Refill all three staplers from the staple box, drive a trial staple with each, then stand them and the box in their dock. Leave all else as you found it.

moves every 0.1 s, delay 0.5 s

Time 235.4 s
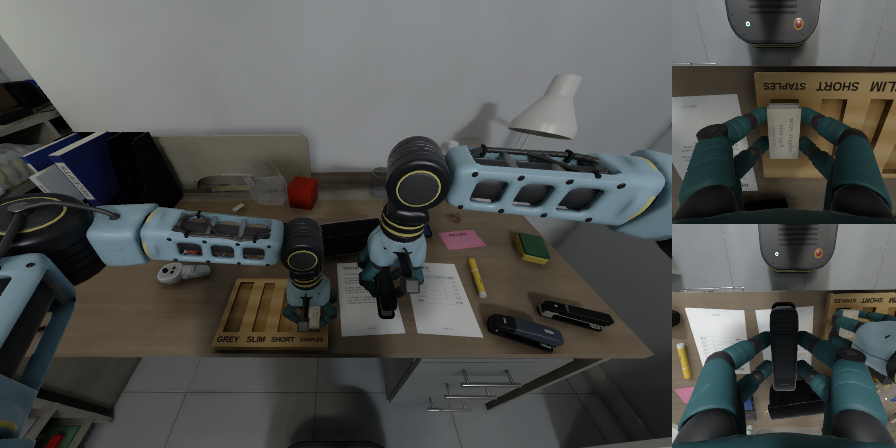C542 R523589309499600500400499501021t518482631i519519631m481520631r481481631e597535288 L487623311500600498400500501029t519522631i519478630m481478631r481522630e414550297 E500542

Li498509497m498508498r498492498
Li498509497m498509498r498492498
Li498509498m498508498r498492498
Li498509498m498508498r498492498
Li498509498m498508498r498492498
L500502499497499500500i498509497m498508498r498492498
L500504499494499500500i498509497m498508498r498492498
L500506499493499500500i498509497m498508498r498492498
L500507499494500500500i498509498m498508498r498492498
L500506500i498509498m498508498r498492498
L500505500i498509498m498508498r498492498
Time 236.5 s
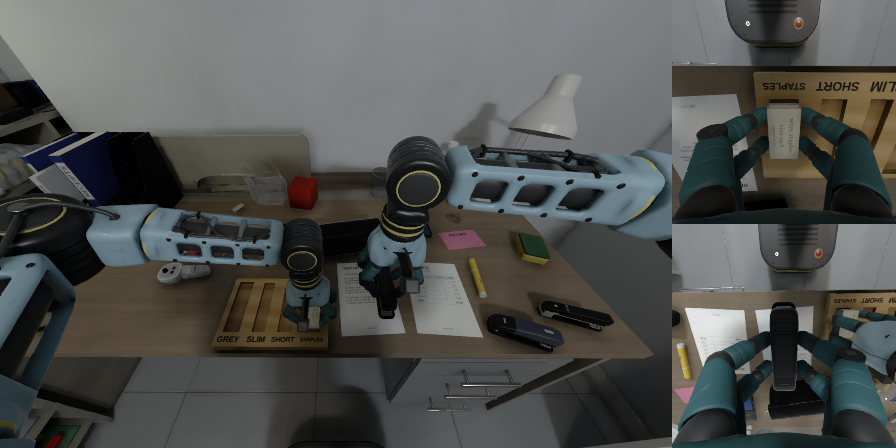C542 R523589309499600500400499501021t518482631i519519631m481520631r481481631e597535288 L487623311500600498400500501029t519522631i519478631m481478631r481523630e414550297 E500542

L500503501i498509497m498508498r498492498e502500501
L499502501501500500500i498509497m498508498r498492498e500497500
L499501501503500500500i498509497m498508498r498492498
L500502499505500500500i498509498m498508498r498492498
L500502498506500499500i498509498m498508498r498492498
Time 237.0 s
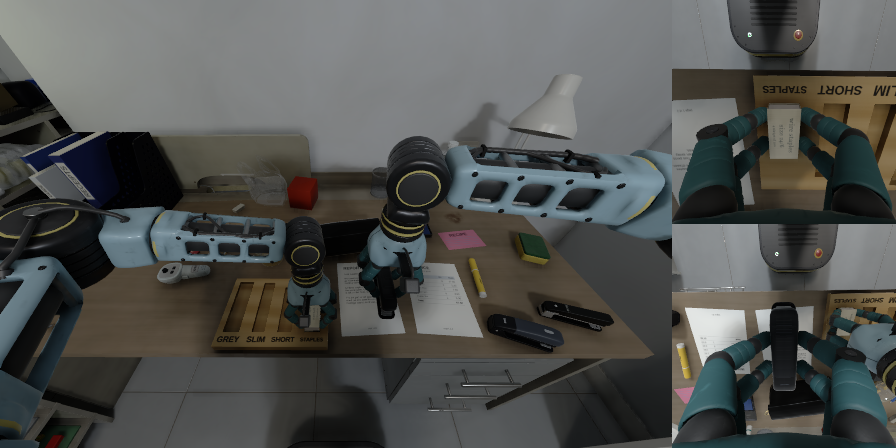C542 R523589309499600500400499501021t518482631i519519631m481520631r481481631e597535288 L487626311500599490400500500029t519522631i519478631m481478631r481523630e416553297 E500542

L500502498506500499500i498509498m498508498r498492498
L500501498505500500500i498509497m498508498r498492498
Li498509497m498508498r498492498
Li498509497m498508498r498492498
Li498509498m498508498r498492498
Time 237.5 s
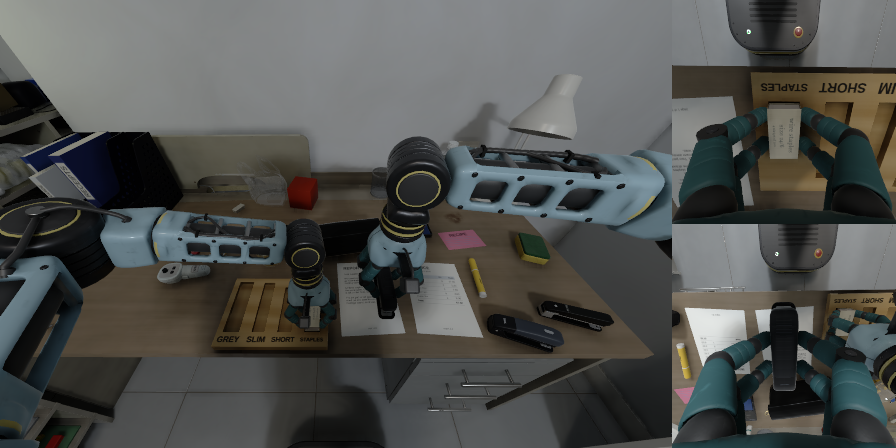C542 R523589309499600500400499501021t518482631i519519631m481520631r481481631e597535288 L487627312501600494400501500029t519522631i519477631m481478631r481523630e415552297 E500542

Li498509498m498508498r498492498
Li498509498m498508498r498492498
Lt500496499i499506498m499506498r499494498
Lt500499500i500502500m500502500r500498500
Lt500501500i500499500m500499500r500501500
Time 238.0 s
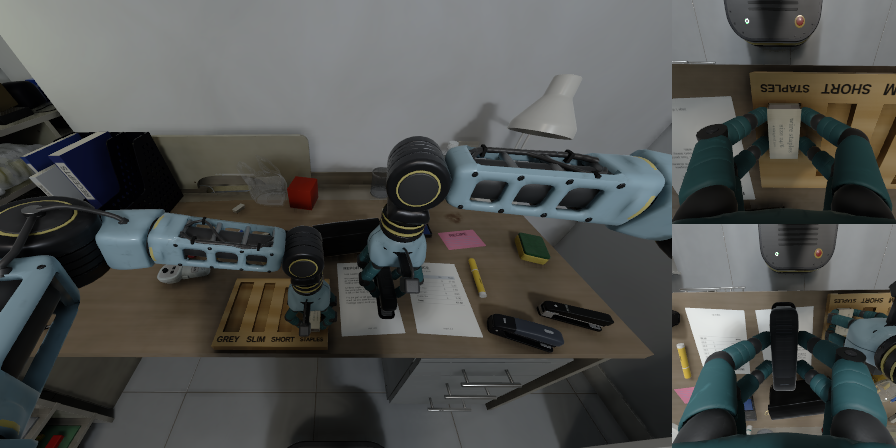C542 R523589309499600500400499501021t518482631i519519631m481520631r481481631e597535288 L487627312501600499400501500029t519522631i519477631m481477631r481523630e415551297 E500542

Lt500503500i500497500m500497500r500503500
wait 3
Lm500499500
hold
Lm500499500
Lm500499500
hold
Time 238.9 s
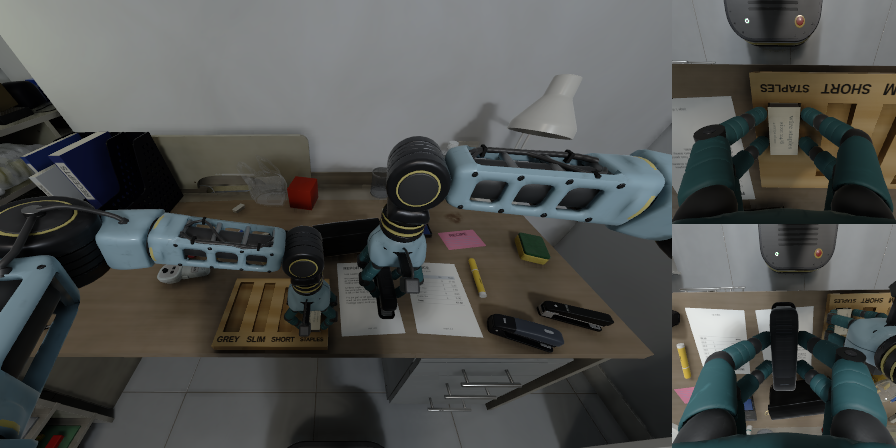C542 R523589309499600500400499501021t518482631i519519631m481520631r481481631e597535288 L487627312500600498400500500035t519526631i519474631m481474631r481526631e415551297 E500542

hold
L499486499
L497472499
L489460497t500501500
R498500499 L478457495i500499500r500501500
R487506501 L463460493
R474513503 L451465492t500501500m500499500e455486469
R458522505 L443469491e452489462
R448527507 L441470490
R443531508 L441471490
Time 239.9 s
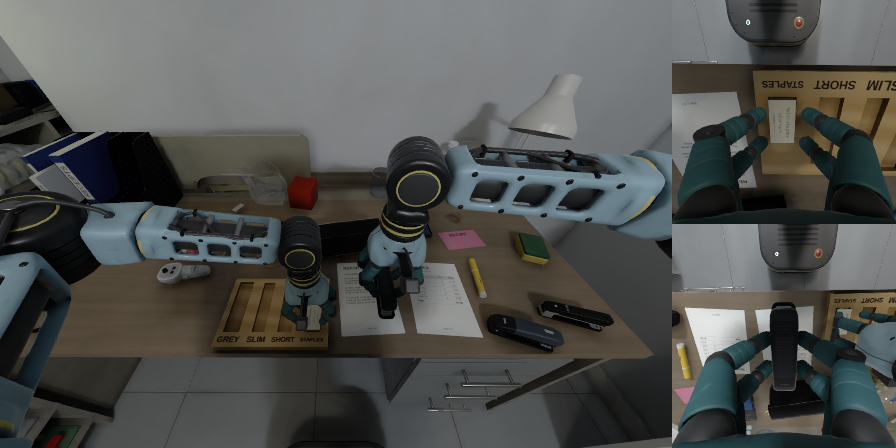C542 R523589309499600500400499501021t518482631i519519631m481520631r481481631e597535288 L485618311501600499400501500036t519526631i519474631m481474631r481526631e410546294 E500542

R442532508 L441471490
R441533507e441514516 L442471490
R441532507501499500500 L446472490
R442531508 L455477491
R445530508 L467484493
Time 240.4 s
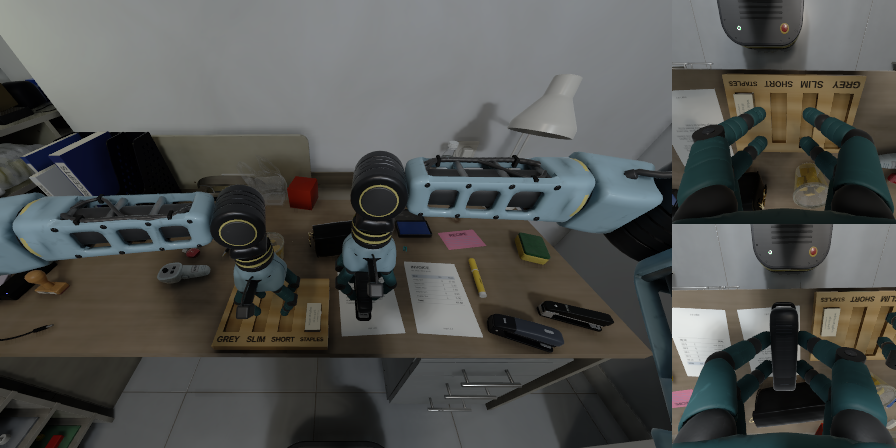C542 R509597312500600500400500501021t518482631i519519631m481520631r481481631e581538297 L464603308501600499400501500038t519527631i519473631m481473631r481526631e391542278 E500542

R455525506 L481490496
R467519504
R481511502
hold
hold
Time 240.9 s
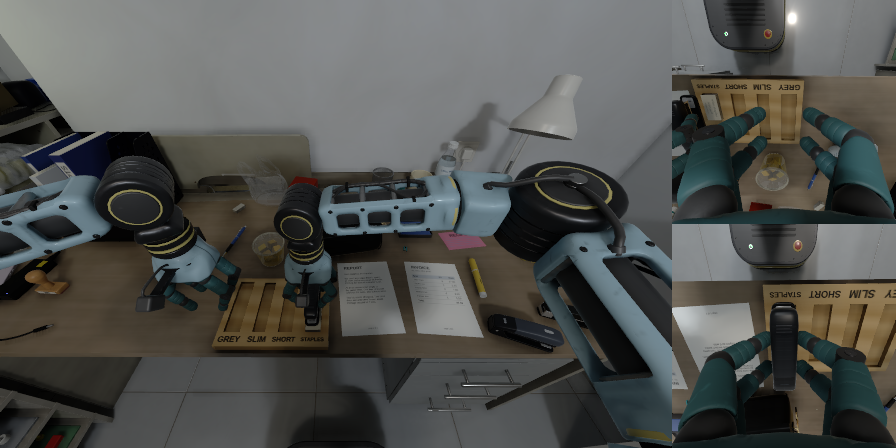C542 R481612316501600499400501500021t518482631i519519631m481520631r481481631e555545302 L440591305501600499400501500038t519527631i519473631m481473631r481526631e379545259 E500542

hold
hold
hold
hold
hold
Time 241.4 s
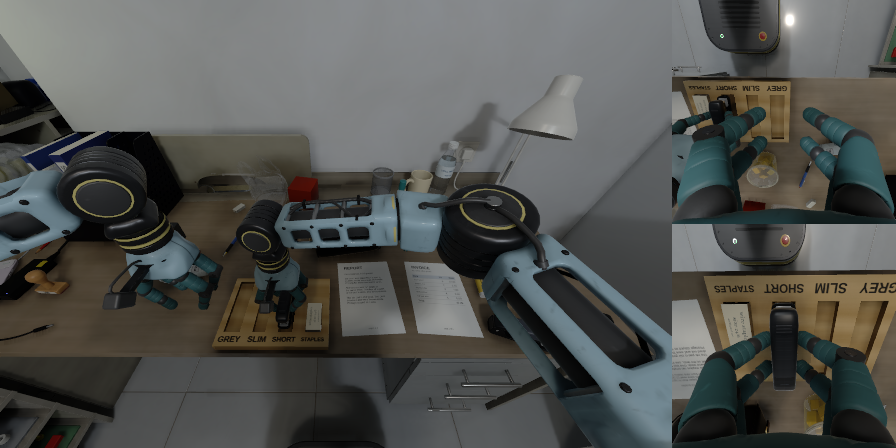C542 R472618317500600500400500500021t518482631i519519631m481520631r481481631e546549301 L438590304501600499400501500038t519527631i519473631m481473631r481526631e378546258 E500542

hold
R502499500
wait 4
R502501499499500501500
R502503500
R503505500499500502500
R503506501
R502506500
R501506500e499499499
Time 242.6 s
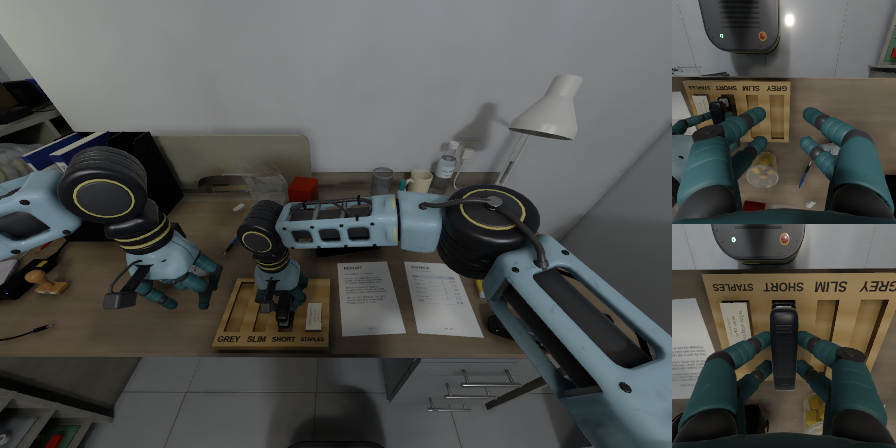C542 R472618318500600500400500500021t518482631i519519631m481520631r481481631e546550301 L438590304501600498400501500038t519527631i519473631m481473631r481526631e378546258 E500542

R501506499e498500500 Le501497500
R501506499
R501506499
R501506499
R501504499
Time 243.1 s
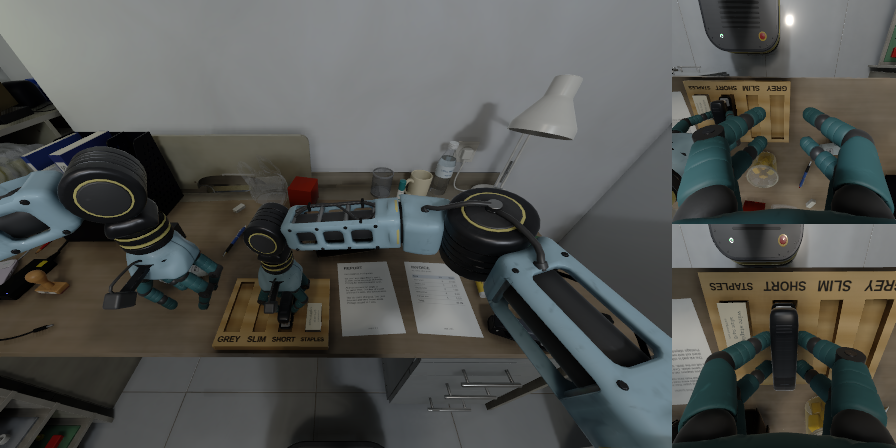C542 R473620318498600499400498500021t518482631i519519631m481520631r481481631e547551301 L438590304501600498400501500038t519527631i519473631m481473631r481526631e378546258 E500542

hold
hold
hold
R501500499t500506498i500488495m500488496r500511496
Rt500501499i500497499m500497499r500503499
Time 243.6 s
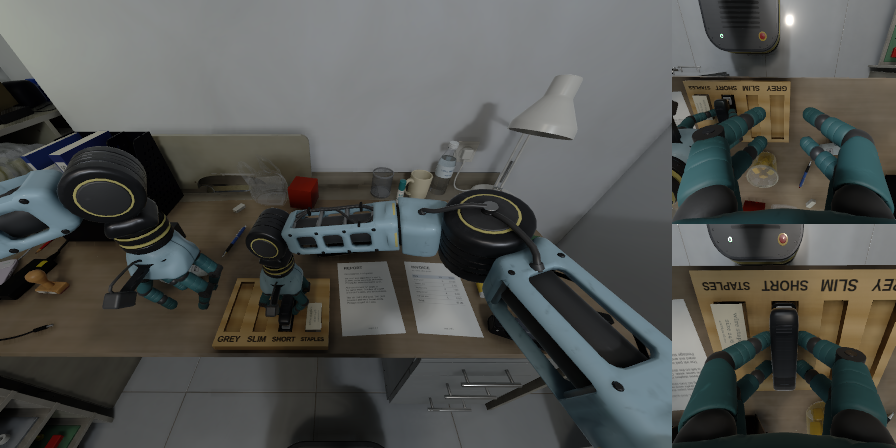C542 R473623318498600499400498500021t518482631i519519631m481520631r481481631e547552301 L438590304501600499400501500038t519527631i519473631m481473631r481526631e378545258 E500542

Rt500498500i500501500m500502500r500498500
Rt500497500i500503500m500504500r500497500
Rt500493500i500506500m500506500r500494500
Rt500491500i500509500m500509500r500492500
Rt500494500i500507500m500505500
Ri500503500
Rr500499500
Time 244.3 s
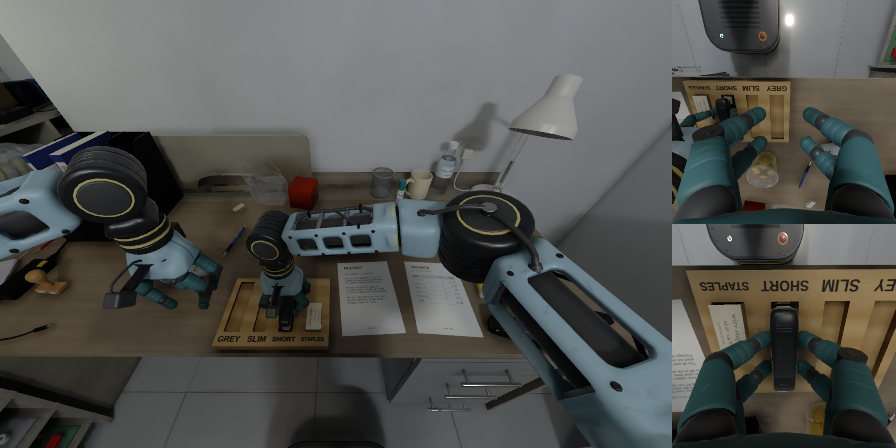C542 R473624318498600499400498500026t518480631i519521631m481522631r481479631e547552301 L438590304501600498400501500038t519527631i519473631m481473631r481526631e378545258 E500542

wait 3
R501484499t500499500i500501500m500501500r500499500 Lt500506500i500493500m500494500r500507500
R504469500500498500500
R519463502501492500500t500499500 Lt500505500
R537468504501484500500 L504500499500499500500m500497500
R556480506500475500500e551487502 L516502501500494500500
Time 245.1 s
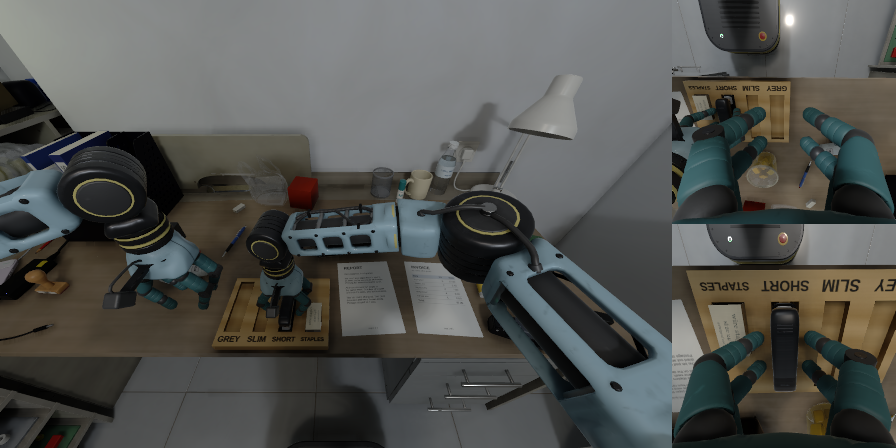C542 R473624318498600499400498500041t518472631i519529631m481529631r481471631e547552301 L438590304501600498400501500038t519527631i519473631m481473631r481526631e378545258 E500542

R567491507500470500500e559492499 L531506502500487500500
R573498508500467499500e563496494 L547509504500480500500
R574500508500467499500e563500489 L558512504500475500500
R574500508500467499500e562503484 L564514504500472500500
R574500508500466499500e558502480 L567514504501471500500
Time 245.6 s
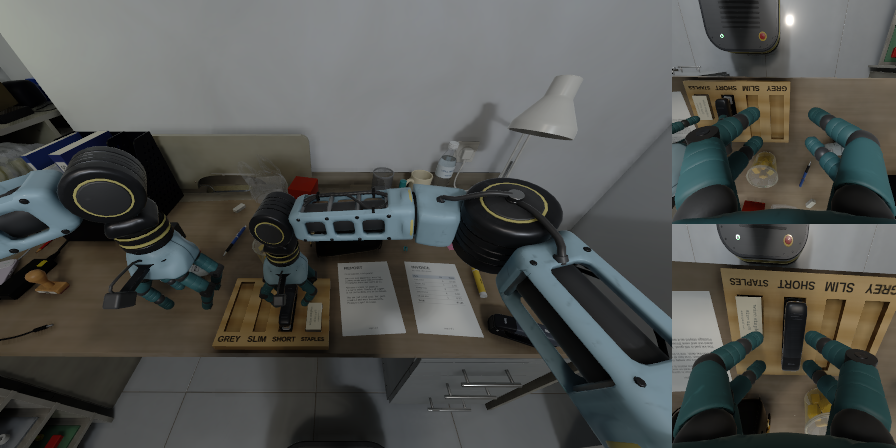C542 R483612320498600500401498484043t518471631i519530631m481529631r481471631e558546302 L439590305501600498400501498050t519533631i519467631m481467631r481533631e379544259 E500542

R574500507500466498500 L568514504501471500500
R574500507500466498500 L568514504501471499500
R574500507501466499500 L567515504501471499500
R574501508501466499500 L567515505501471499500
R574501508501467499500e541504464 L567515505501471499500
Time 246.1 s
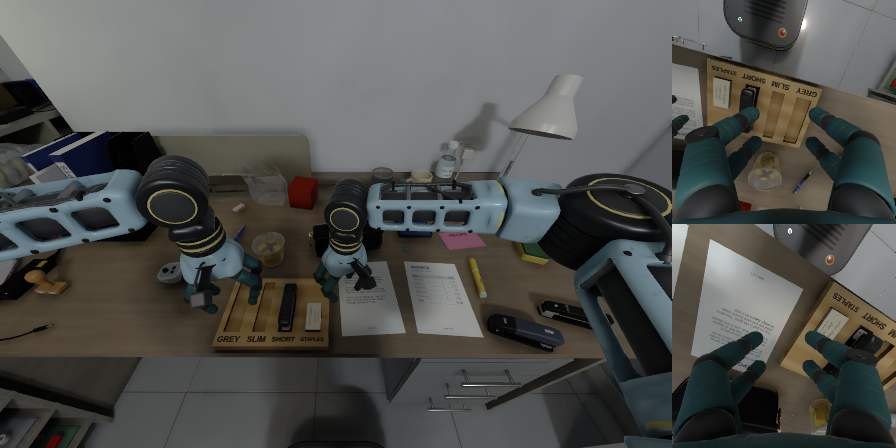C542 R510611323498600500418498443043t518471631i519530631m481529631r481471631e586545297 L459595306500600498406500467050t519533631i519467631m481467631r481533631e392538278 E500542

R570501507500468499500 L567514505501471499500
R559500506500473499500 L567514504501471499500e565502517
R545500504500480499500 L567514504501471499500
R526500502501488499500 L565515505501471499500
L562514505501472499500
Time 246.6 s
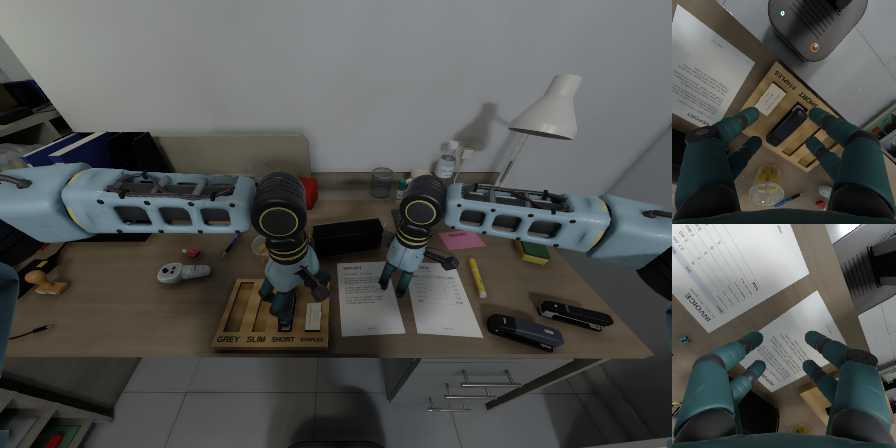C542 R542611327498600500456499410043t518471631i519530631m481529631r481471631e607548282 L488601309499600499428499430050t519533631i519467631m481467631r481533631e417536295 E500542

L551511504501477499500
L538508502501483499500
R499499499 L522504501501490499500
hold
hold
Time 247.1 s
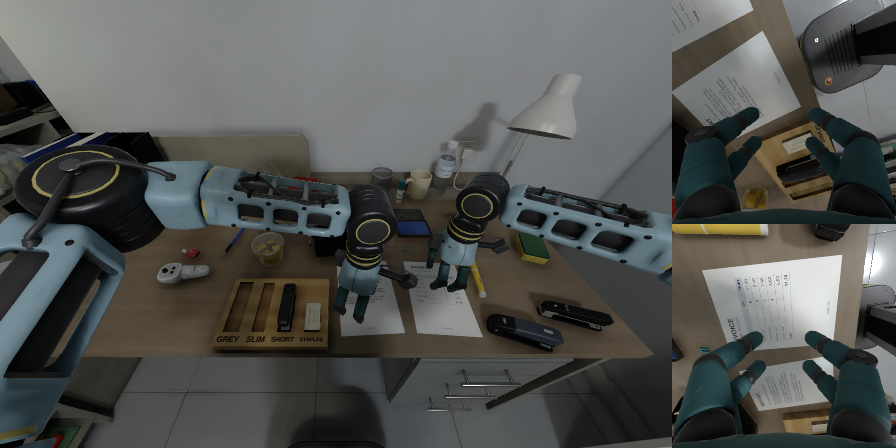C542 R562611329499600500487500401043t518471631i519530631m481529631r481471631e615549273 L517608311499600499465499406050t519533631i519467631m481467631r481533631e446539300 E500542

hold
hold
hold
hold
R498499499 L498500499
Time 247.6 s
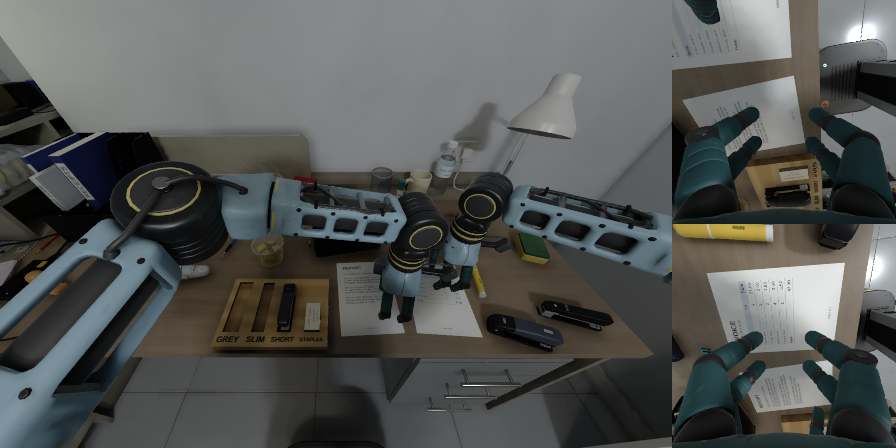C542 R563611329499600501488500401043t518471631i519530631m481529631r481471631e615549273 L530611313499600499484499401050t519533631i519467631m481467631r481533631e456542300 E500542

L497500499
hold
hold
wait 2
B501494497
B502483491
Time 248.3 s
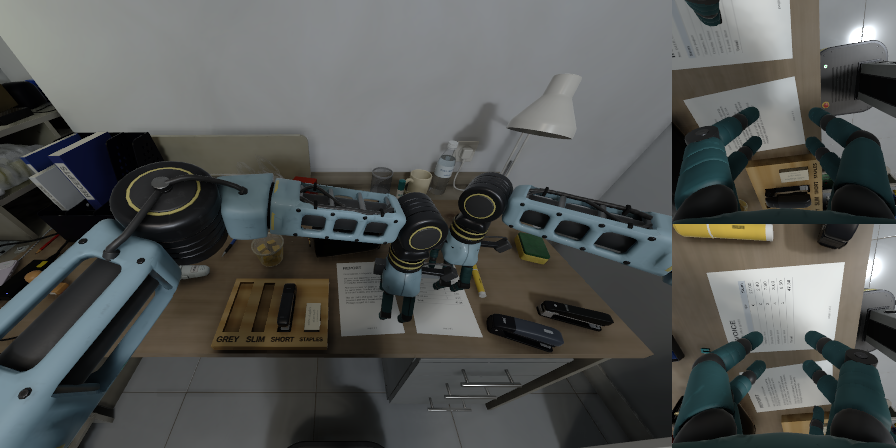C542 R563611329499600501488500401043t518471631i519530631m481529631r481471631e615549273 L530611313500600500484500401050t519533631i519467631m481467631r481533631e455542300 E500542

R501500499 B502471485
L504500500 B503462480
B504453476
B505447473
B505444471
B504444471
